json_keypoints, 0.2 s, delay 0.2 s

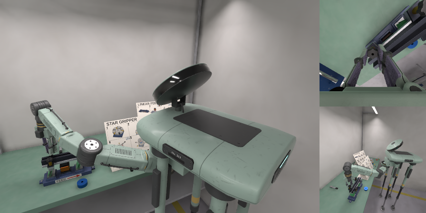R 700 411 1025, 0 0 -100, -86 -51 0, 26. Base. Camera -290 526 1580, 69 -64 -33, -68 -74 3
{"arm": {"points": [699.5, 411.1, 1145.1, 719.4, 422.4, 1025.0, 679.9, 398.9, 1025.1]}, "base": [0.0, 0.0, 0.000]}

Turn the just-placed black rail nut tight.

{"arm": {"points": [698.5, 410.6, 1144.1, 708.1, 406.0, 1024.1, 689.6, 414.3, 1024.0]}}
